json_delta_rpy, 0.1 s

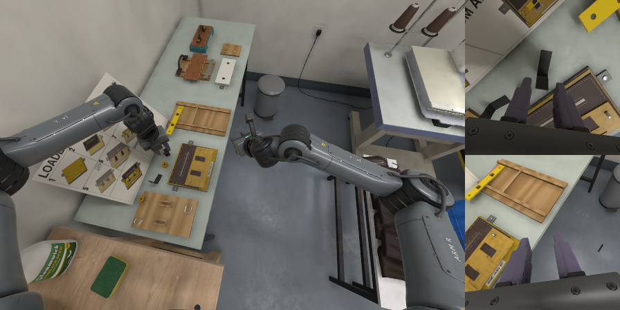R 554 -6 969, 61 36 -71, 51 -86 0, 34. L 531 306 890, 1 0 -100, 50 -86 0, 33. Base. Camera 220 2 1550, 41 2 -91, 4 -100 0

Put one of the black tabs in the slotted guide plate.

{"left": {"position": {"x": -0.2, "y": 0.0, "z": -9.0}}}
